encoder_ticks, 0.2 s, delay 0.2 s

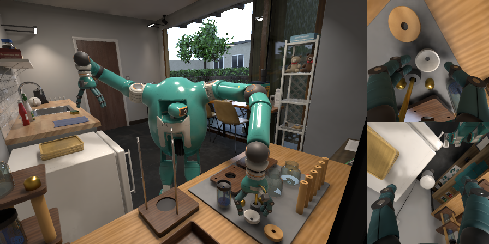R joints 75 126 -43 123 125 -99 -64, 249 -421 1157, 0 -1 -100, 0 100 -1, 126, tips 0 -75 146, 12 74 147, -12 74 147. L joints 91 56 -113 62 -63 57 -65, 560 364 812, 0 0 -100, 16 -99 0, 67, tips 0 43 145, 12 -42 146, -12 -41 147. Torso joints 480. Base. Camera 1114 211 1315, -95 -14 -28, -14 99 -5
2897,3481,1554,3442,3474,924,1316,126,0,-75,146,12,74,147,-12,74,147,3084,2680,764,2748,1330,2698,1307,67,0,43,145,12,-42,146,-12,-41,147,480,0,0,2048

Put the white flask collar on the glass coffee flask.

2897,3480,1554,3442,3474,924,1317,126,0,-75,146,12,74,147,-12,74,147,3058,2662,769,2725,1329,2682,1300,68,0,42,145,12,-43,146,-12,-41,147,480,0,0,2048
